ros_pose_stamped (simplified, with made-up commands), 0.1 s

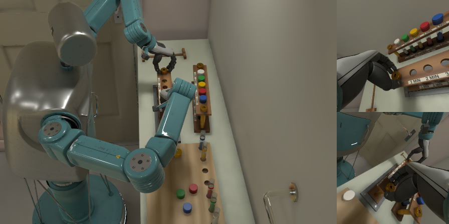R 443 -59 125, -1 -1 -100, -19 98 0, 31, tips 15 24 124, 21 70 125, 4 69 125. L 450 189 126, 0 0 -100, -94 -35 0, 31, tips 15 -24 124, 21 -70 125, 4 -69 125. Base. Camera 367 -965 1066, 6 70 -72, 100 -8 0
right_pose: {position: {x: 0.4431, y: -0.0594, z: 0.1252}, orientation: {x: 0.096, y: -0.995, z: 0.003, w: 0.004}}
right_gripper: {position: 0.0308}
right_thumb: {thumb_x: 0.0152, thumb_y: 0.0239, thumb_z: 0.1241}
right_index: {index_x: 0.0213, index_y: 0.0698, index_z: 0.1252}
right_middle: {middle_x: 0.0037, middle_y: 0.0695, middle_z: 0.1248}
left_pose: {position: {x: 0.4499, y: 0.1893, z: 0.1255}, orientation: {x: 0.822, y: -0.569, z: -0.001, w: 0.000}}
left_gripper: {position: 0.0306}
left_thumb: {thumb_x: 0.0149, thumb_y: -0.0241, thumb_z: 0.1240}
left_index: {index_x: 0.0215, index_y: -0.0700, index_z: 0.1253}
left_middle: {middle_x: 0.0037, middle_y: -0.0694, middle_z: 0.1251}
base: {forward: 0.0000, left: 0.0000, turn_left: 0.000}

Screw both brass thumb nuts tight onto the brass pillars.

right_pose: {position: {x: 0.4428, y: -0.0590, z: 0.1253}, orientation: {x: 0.321, y: -0.947, z: 0.001, w: 0.003}}
right_gripper: {position: 0.0237}
right_thumb: {thumb_x: 0.0152, thumb_y: 0.0279, thumb_z: 0.1241}
right_index: {index_x: 0.0213, index_y: 0.0658, index_z: 0.1252}
right_middle: {middle_x: 0.0037, middle_y: 0.0655, middle_z: 0.1248}
left_pose: {position: {x: 0.4505, y: 0.1894, z: 0.1255}, orientation: {x: 0.931, y: -0.366, z: -0.001, w: 0.000}}
left_gripper: {position: 0.0226}
left_thumb: {thumb_x: 0.0149, thumb_y: -0.0281, thumb_z: 0.1240}
left_index: {index_x: 0.0215, index_y: -0.0650, index_z: 0.1253}
left_middle: {middle_x: 0.0037, middle_y: -0.0644, middle_z: 0.1251}
base: {forward: -0.0001, left: 0.0001, turn_left: 0.000}
